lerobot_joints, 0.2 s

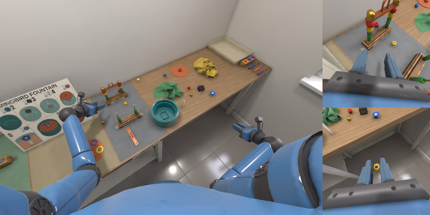R joints 61 -1 102 46 -81 112, 417 -498 95, 76 10 -65, 13 -99 1, 22. L joints 25 15 86 39 -69 126, 642 336 120, 69 -33 -64, -43 -90 1, 46. Torso joints 776. Base. Camera 101 -4 830, 56 -6 -83, -11 -99 0
{"right_j1.pos": 61.1, "right_j2.pos": -1.0, "right_j3.pos": 101.6, "right_j4.pos": 46.0, "right_j5.pos": -81.1, "right_j6.pos": 111.9, "right_grip.pos": 24, "left_j1.pos": 25.2, "left_j2.pos": 15.4, "left_j3.pos": 85.6, "left_j4.pos": 39.2, "left_j5.pos": -69.3, "left_j6.pos": 126.2, "left_grip.pos": 49, "t1.pos": 775.6, "forward.pos": 0.0, "left.pos": 0.0, "turn_left.pos": 0.0}

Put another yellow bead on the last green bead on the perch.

{"right_j1.pos": 61.2, "right_j2.pos": -0.8, "right_j3.pos": 101.3, "right_j4.pos": 46.0, "right_j5.pos": -81.1, "right_j6.pos": 111.8, "right_grip.pos": 0, "left_j1.pos": 25.0, "left_j2.pos": 15.4, "left_j3.pos": 85.8, "left_j4.pos": 39.1, "left_j5.pos": -69.3, "left_j6.pos": 126.3, "left_grip.pos": 49, "t1.pos": 775.6, "forward.pos": -1.4, "left.pos": 17.5, "turn_left.pos": -1.6}
